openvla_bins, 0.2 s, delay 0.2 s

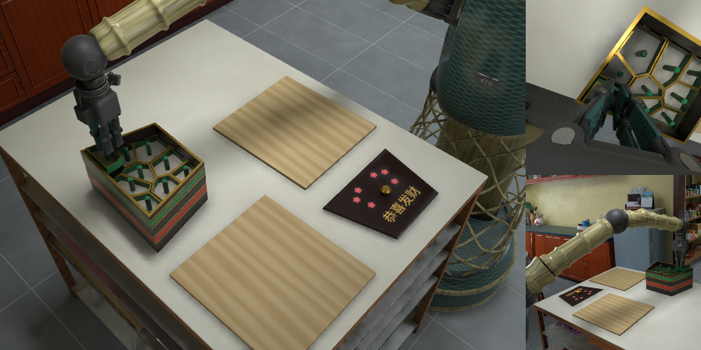R -348 -76 1254, 1 67 74, 79 45 -41, 11. Base. Camera 1049, 0 -67 -74

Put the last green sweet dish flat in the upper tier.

128 129 129 128 128 128 0 128 128 128
